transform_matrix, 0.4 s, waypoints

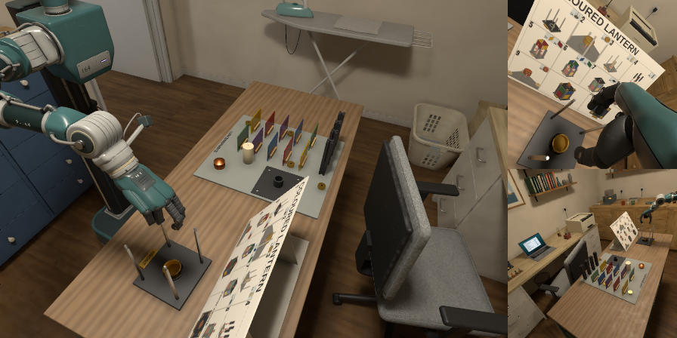R 705 -343 229, -2 0 -100, 100 -2 -2, 59, tips 15 10 124, 24 84 126, 6 84 126, -9 39 65, -21 39 59. Base. Camera 1062 -607 769, -33 64 -70, 88 47 2
matrix: 0.017 1.000 -0.024 0.705 1.000 -0.017 0.004 -0.343 0.003 -0.024 -1.000 0.229; gripper: 0.059; thumb: 0.015 0.010 0.124; index: 0.024 0.084 0.126; middle: 0.006 0.084 0.126; ring: -0.009 0.039 0.065; little: -0.021 0.039 0.059
base: 0.000 0.000 0.000

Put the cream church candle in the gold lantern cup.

matrix: 0.009 1.000 -0.024 0.696 1.000 -0.009 0.004 -0.235 0.004 -0.024 -1.000 0.227; gripper: 0.060; ring: -0.010 0.040 0.066; little: -0.022 0.039 0.059
